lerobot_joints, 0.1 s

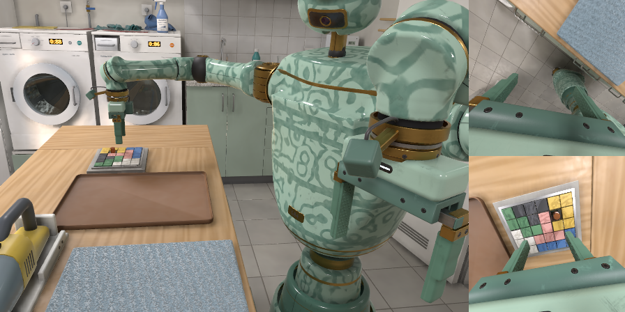R joints 99 83 -89 86 125 -110 60, 437 -559 86, 1 0 -100, -36 -93 0, 72. L joints 156 74 -128 110 155 -127 78, 400 405 233, 0 0 -100, 0 -100 0, 110. Torso joints 293. Base. Camera 715 606 469, -49 -80 -36, -86 51 3
{"right_j1.pos": 99.0, "right_j2.pos": 82.7, "right_j3.pos": -89.4, "right_j4.pos": 86.2, "right_j5.pos": 125.2, "right_j6.pos": -109.7, "right_j7.pos": 60.2, "right_grip.pos": 65, "left_j1.pos": 156.4, "left_j2.pos": 74.0, "left_j3.pos": -128.1, "left_j4.pos": 110.1, "left_j5.pos": 154.5, "left_j6.pos": -127.4, "left_j7.pos": 78.4, "left_grip.pos": 100, "t1.pos": 292.9, "forward.pos": 0.0, "left.pos": 0.0, "turn_left.pos": 0.0}

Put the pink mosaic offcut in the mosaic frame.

{"right_j1.pos": 103.5, "right_j2.pos": 85.1, "right_j3.pos": -86.7, "right_j4.pos": 92.1, "right_j5.pos": 132.4, "right_j6.pos": -120.9, "right_j7.pos": 69.9, "right_grip.pos": 100, "left_j1.pos": 156.4, "left_j2.pos": 74.0, "left_j3.pos": -128.1, "left_j4.pos": 110.1, "left_j5.pos": 154.6, "left_j6.pos": -127.4, "left_j7.pos": 78.5, "left_grip.pos": 100, "t1.pos": 292.9, "forward.pos": 0.0, "left.pos": 0.0, "turn_left.pos": 0.0}
